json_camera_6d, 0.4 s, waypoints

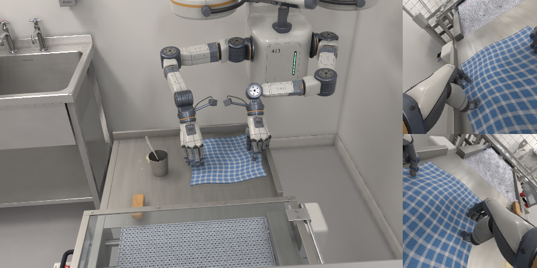R -8 87 1481, 11 81 58, 17 56 -81, 39, tips 15 19 124, 21 74 125, 4 73 125, -12 75 122, -28 77 109. L 184 68 1493, -6 83 55, -21 -55 81, 32, tips 15 -14 124, 15 -79 125, 6 -44 74, -10 -40 66, -21 -39 60. Camera 1837, -5 -82 -58
{"right": {"position": [-0.008, 0.087, 1.481], "rotation": [0.978, -0.194, 0.077, 0.175, 0.557, -0.812], "gripper": 0.039, "thumb": [0.015, 0.019, 0.124], "index": [0.021, 0.074, 0.125], "middle": [0.004, 0.073, 0.125], "ring": [-0.012, 0.075, 0.122], "little": [-0.028, 0.077, 0.109]}, "left": {"position": [0.184, 0.068, 1.493], "rotation": [-0.975, 0.066, -0.213, -0.214, -0.551, 0.807], "gripper": 0.032, "thumb": [0.015, -0.014, 0.124], "index": [0.015, -0.079, 0.125], "middle": [0.006, -0.044, 0.074], "ring": [-0.010, -0.040, 0.066], "little": [-0.021, -0.039, 0.060]}}

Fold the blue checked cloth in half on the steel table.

{"right": {"position": [-0.008, 0.090, 1.483], "rotation": [0.978, -0.196, 0.077, 0.176, 0.563, -0.807], "gripper": 0.028, "thumb": [0.015, 0.025, 0.124], "index": [0.021, 0.068, 0.125], "middle": [0.004, 0.067, 0.125], "ring": [-0.012, 0.067, 0.122], "little": [-0.028, 0.071, 0.109]}, "left": {"position": [0.185, 0.071, 1.496], "rotation": [-0.975, 0.072, -0.208, -0.213, -0.553, 0.805], "gripper": 0.024, "thumb": [0.015, -0.019, 0.124], "index": [0.015, -0.072, 0.126], "middle": [0.006, -0.044, 0.075], "ring": [-0.010, -0.040, 0.067], "little": [-0.021, -0.039, 0.060]}}
